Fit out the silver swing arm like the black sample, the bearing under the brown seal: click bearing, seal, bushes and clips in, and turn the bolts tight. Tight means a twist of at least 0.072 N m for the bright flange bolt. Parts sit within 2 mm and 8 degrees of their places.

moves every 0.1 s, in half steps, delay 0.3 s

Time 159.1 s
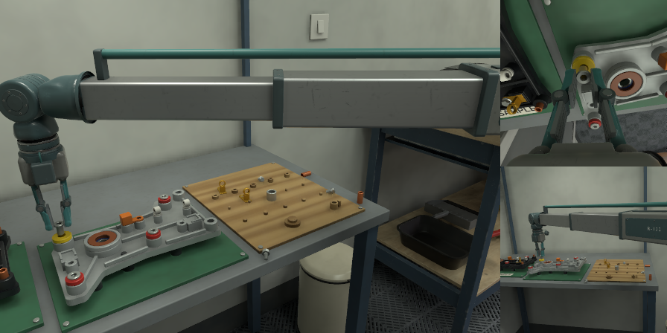C523 R409593410501600501592499540018e434537409

R502510500498500502500
R502518500
R500522500
R500524500
R500520500
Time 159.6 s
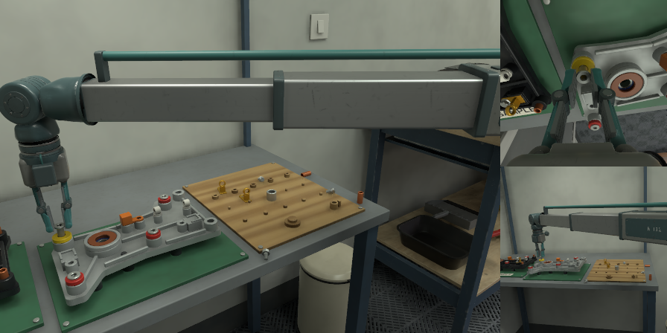C523 R410594410500600500592500540018e434537409

hold
R500506500
hold
hold
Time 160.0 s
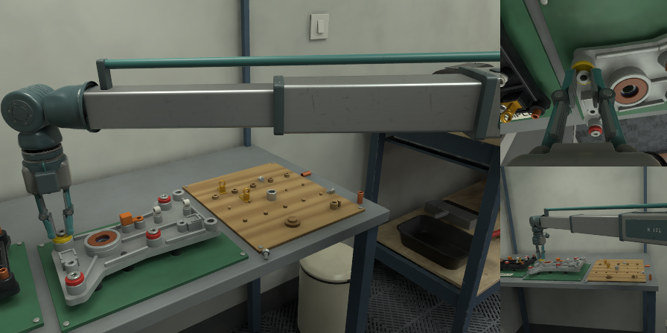C523 R410598410500600500592500540018e435541409

R500500500500500500512
hold
hold
hold
hold
